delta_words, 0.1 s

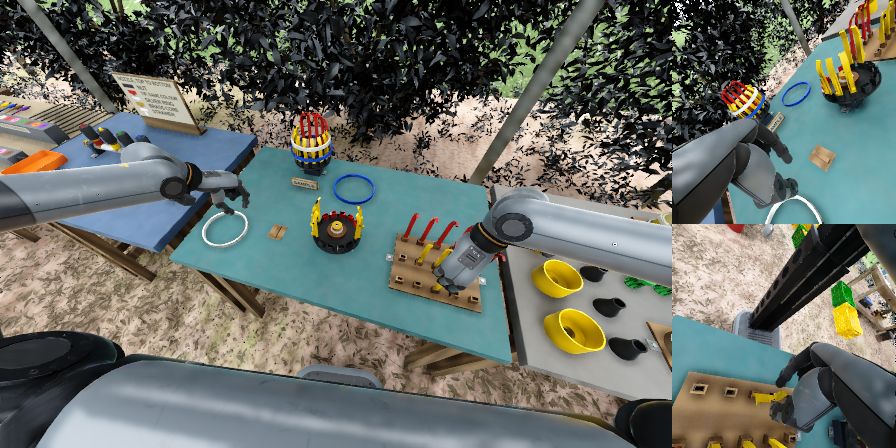R 276 505 231, 9 94 32, -67 29 -68, 11, tips 17 27 124, 25 65 125, 6 44 75, -13 40 67. L -278 468 421, 0 100 -1, -64 0 -77, 10, tips 17 -27 124, 25 -65 125, 6 -44 75, -13 -40 66. Base. Camera 621, 0 79 61, 100 0 0

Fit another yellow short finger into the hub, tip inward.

R right 0 tipaway 0 close 1t500500500i500500500m500500500r500500500 L right 0t500500500i500500500m500500500r500500500 B500500500
